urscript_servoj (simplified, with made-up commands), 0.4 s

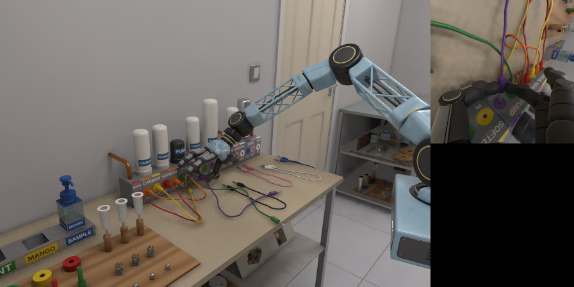R joints 50 63 50 92 5 31 -95, 855 -54 855, 37 62 -69, 24 66 72, 6, tips 0 -17 157, 30 94 177, 0 12 160, -30 94 176. Torso joints 454. Base. Camera 244 987 1415, 43 -84 -33, -89 -46 0
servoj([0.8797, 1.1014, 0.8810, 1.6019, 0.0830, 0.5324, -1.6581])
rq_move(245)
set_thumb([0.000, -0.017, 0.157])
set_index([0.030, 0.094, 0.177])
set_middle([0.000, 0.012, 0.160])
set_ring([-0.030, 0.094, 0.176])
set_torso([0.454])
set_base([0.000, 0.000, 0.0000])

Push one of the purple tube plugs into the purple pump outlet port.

servoj([0.8771, 1.1137, 0.8791, 1.5909, 0.0838, 0.5253, -1.6674])
rq_move(255)
set_thumb([0.000, -0.001, 0.147])
set_index([0.030, 0.089, 0.179])
set_middle([0.000, -0.015, 0.141])
set_ring([-0.030, 0.089, 0.178])
set_base([0.000, 0.000, 0.0003])
